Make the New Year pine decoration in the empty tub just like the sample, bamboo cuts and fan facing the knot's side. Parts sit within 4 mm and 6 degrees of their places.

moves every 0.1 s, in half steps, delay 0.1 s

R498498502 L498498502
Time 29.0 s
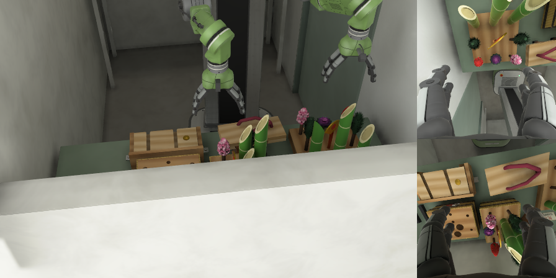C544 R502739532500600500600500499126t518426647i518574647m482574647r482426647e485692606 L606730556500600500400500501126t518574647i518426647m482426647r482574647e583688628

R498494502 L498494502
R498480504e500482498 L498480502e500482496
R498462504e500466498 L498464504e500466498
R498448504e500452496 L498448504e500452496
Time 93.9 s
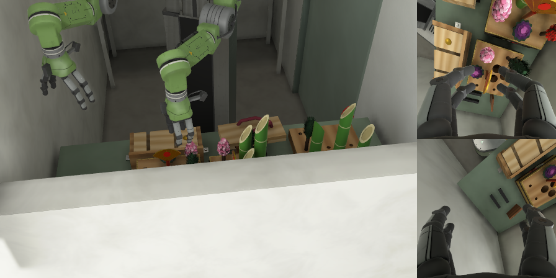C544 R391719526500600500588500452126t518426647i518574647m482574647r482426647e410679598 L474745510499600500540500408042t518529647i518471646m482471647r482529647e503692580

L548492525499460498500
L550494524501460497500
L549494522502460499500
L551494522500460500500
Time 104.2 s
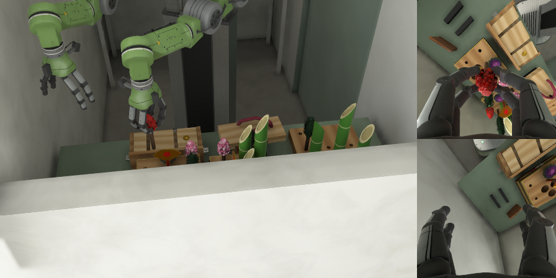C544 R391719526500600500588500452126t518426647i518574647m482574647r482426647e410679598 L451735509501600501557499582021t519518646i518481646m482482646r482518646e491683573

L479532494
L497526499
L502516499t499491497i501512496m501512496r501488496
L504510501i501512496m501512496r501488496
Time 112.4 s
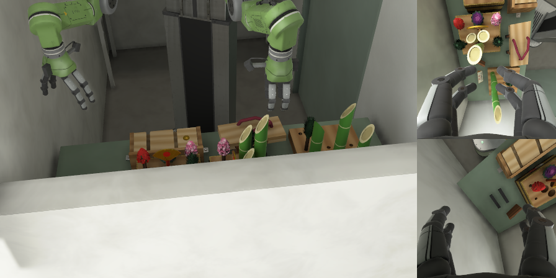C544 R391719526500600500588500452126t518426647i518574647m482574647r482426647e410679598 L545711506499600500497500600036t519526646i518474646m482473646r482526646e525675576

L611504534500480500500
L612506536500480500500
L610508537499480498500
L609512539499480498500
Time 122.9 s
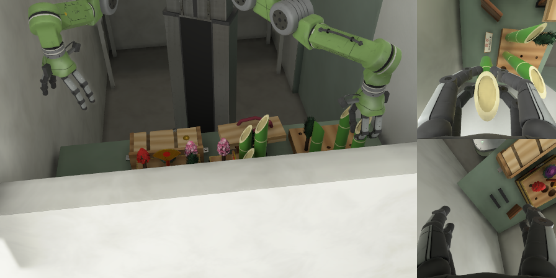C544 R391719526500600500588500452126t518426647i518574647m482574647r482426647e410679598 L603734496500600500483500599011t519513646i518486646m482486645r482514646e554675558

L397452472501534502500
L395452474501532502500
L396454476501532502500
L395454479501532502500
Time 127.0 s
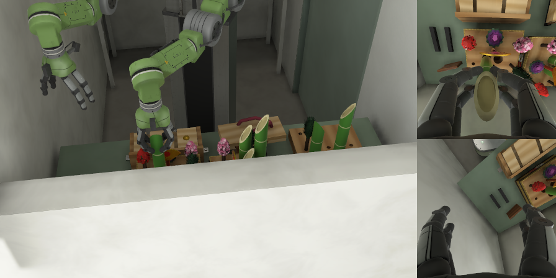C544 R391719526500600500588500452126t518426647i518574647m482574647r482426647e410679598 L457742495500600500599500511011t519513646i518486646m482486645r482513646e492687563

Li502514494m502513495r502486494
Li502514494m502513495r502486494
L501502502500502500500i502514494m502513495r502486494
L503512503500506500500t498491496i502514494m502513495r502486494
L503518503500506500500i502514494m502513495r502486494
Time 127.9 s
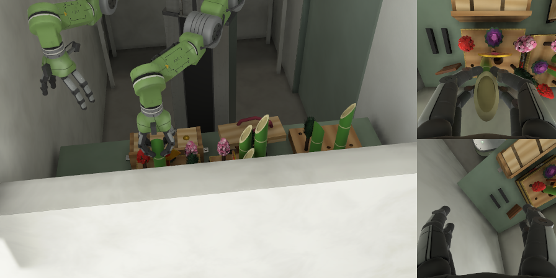C544 R391719526500600500588500452126t518426647i518574647m482574647r482426647e410679598 L457746495500600500600500508011t518513646i518486646m482486646r482513646e492689564

L501514504i502513495m502514495r502486494
L501510504i502514494m502514494r502486494
Li503514494m503514494r503487494
L501500502i503514494m503514494r503487494
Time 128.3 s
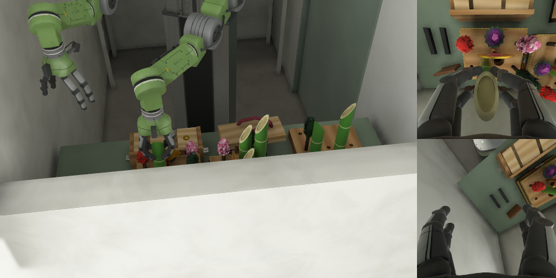C544 R391719526500600500588500452126t518426647i518574647m482574647r482426647e410679598 L457749495500600500600500508011t518513646i518486646m482486646r482513646e493690564

Li503514494m503514494r503487494
Li503513494m503514494r503487494
L501506502i503513494m503513494r503486494
L501520502i503513495m503513495r503486494
L501534502i503513495m503513495r503486494
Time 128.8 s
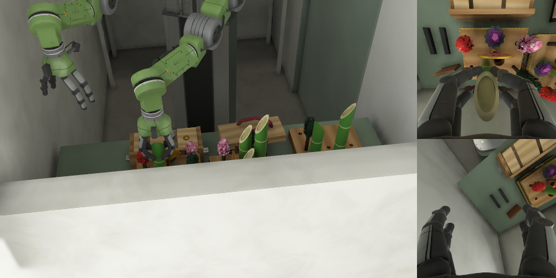C544 R391719526500600500588500452126t518426647i518574647m482574647r482426647e410679598 L457750495500600500600500508011t519513646i518486645m482486646r482513646e493691564

L501540502i503513495m503513495r503486494
L501540502i503513495m503513495r503487495
L501532502i503513495m503514495r503487495
L501522504t499495498i501507497m501507497r501493497
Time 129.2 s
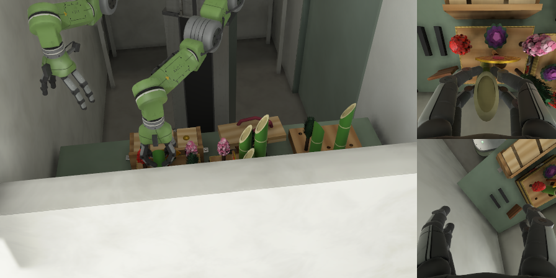C544 R391719526500600500588500452126t518426647i518574647m482574647r482426647e410679598 L457758495500600501600500508011t518513646i518486646m482486646r482513646e492693563

Lt500499500i500501500m500501500r500499500
Lt500501500i500499500m500499500r500501500
L501504504t500502500i500499500m500499500r500502500
Lt500503500i500498500m500498500r500502500
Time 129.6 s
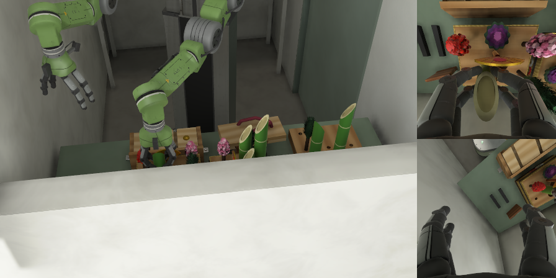C544 R391719527500600500588500452126t518426647i518574647m482574647r482426647e410679598 L457760495499600500600501508013t519514646i518485646m482484646r482514646e492694564

Lt500503500i500497500m500497500r500503500
Lt499508500i500492500m500492500r500508500
Lt499509500i500491500m500491500r500509500
Lt500506501i500494501m500495501r500506501
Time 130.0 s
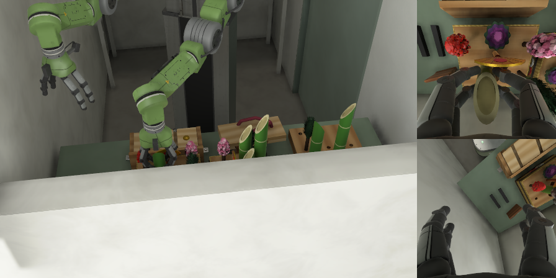C544 R391720526500600500588500452126t518426647i518574647m482574647r482426647e410679598 L457761495500600500600500508019t519517646i518482646m482482646r482517646e492694564

Li500498501
hold
Lt500499500i500501500m500501500
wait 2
L501482502
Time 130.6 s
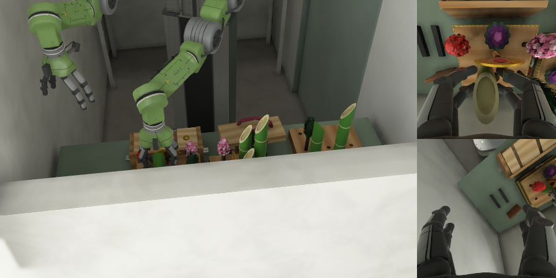C544 R391719526500600500588500452126t518426647i518574647m482574647r482426647e410679598 L457761495500600500600500508032t519524647i518476647m482476647r482524647e492694564

L501462502
L501448502
L501444502
L501440502
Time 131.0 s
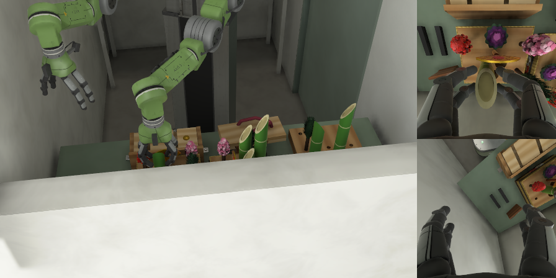C544 R391719526500600500588500452126t518426647i518574647m482574647r482426647e410679598 L457755495499600500600501508032t519524647i518476647m482476647r482524647e493692564

L503440503t500502500i500498500m500498500r500502500
L508438504
L517438507500498500500
L545446515500494500500
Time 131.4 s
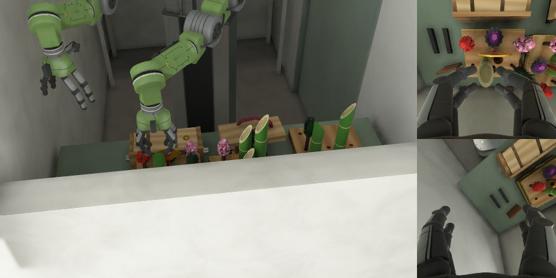C544 R391719526500600500588500452126t518426647i518574647m482574647r482426647e410679598 L458743495499600500600501508035t519525647i518475647m482475647r482525647e493688564

L575458527502490499500
L599466534502488499500
L608472535499486498500
L612478536499484498500
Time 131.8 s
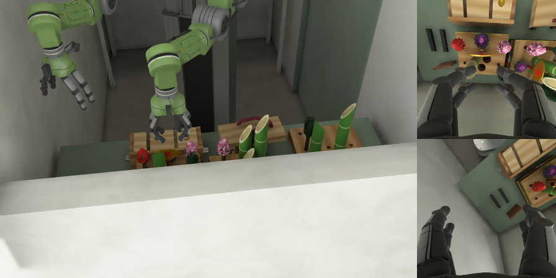C544 R391719526500600500588500452126t518426647i518574647m482574647r482426647e410679598 L471733499499600500599501513036t519526647i518474647m482474647r482526647e500686570

L613482538502484499500
L613482538502484499500
L613484538502484499500
L612484536501484497500
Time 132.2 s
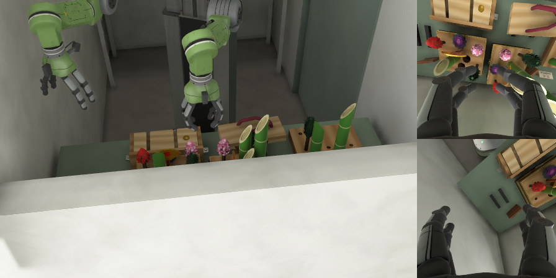C544 R391719526500600500588500452126t518426647i518574647m482574647r482426647e410679598 L493729506499600499597501524036t519526647i518474647m482474647r482526647e509686580

L614486536501486497500
L616488535502486499500
L615494533502484499500
L614496529501482497500
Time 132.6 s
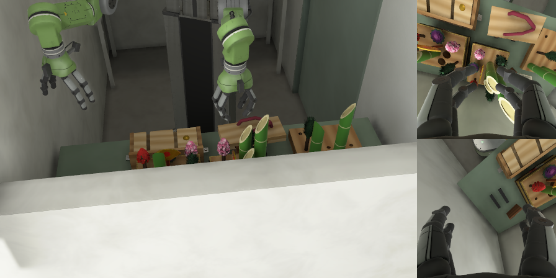C544 R391719526500600500588500452126t518426647i518574647m482574647r482426647e410679598 L517726513499600499594501534036t519526647i518474647m482474647r482526647e516685588

L615500527501482497500
L617504520501482497500
L617508513499482498500
L618510507499480498500
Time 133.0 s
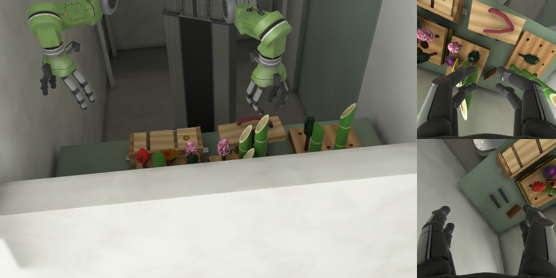C544 R391719526500600500588500452126t518426647i518574647m482574647r482426647e410679598 L537726518499600500590501544036t519526647i518474647m482474647r482526647e521685589

L616512503499480498500
L616514501499478498500
L611518501499480498500
L594526500499482498500
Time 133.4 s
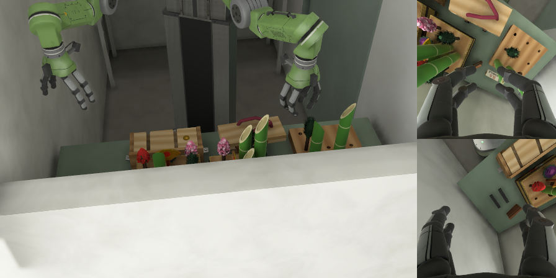C544 R391719526500600500588500452126t518426647i518574647m482574647r482426647e410679598 L564729519499600500581501558036t519526647i518474647m482474647r482526647e529686584

L569530499499486498500
L538528501
L515524502
L501516502
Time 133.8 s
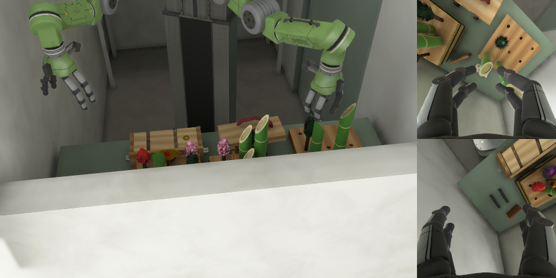C544 R391719526500600500588500452126t518426647i518574647m482574647r482426647e410679598 L580734518499600500575501566036t519526647i518474647m482474647r482526647e536688580

L498510501
hold
L499500503
hold
